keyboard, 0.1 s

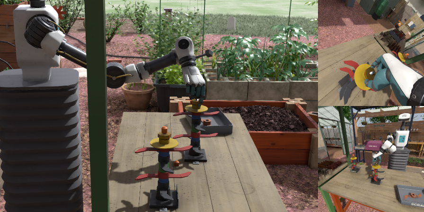R 155 555 1763, 0 100 1, 35 1 -94, 21, tips 14 22 124, 15 71 125, 7 45 63, -10 41 56, -22 41 51. Base. Camera 788, 0 31 95, 100 -1 0

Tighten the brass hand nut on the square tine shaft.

> e1 x14 thumb -1 -11 2 index 0 10 2 middle 0 -1 1 ring 1 0 1
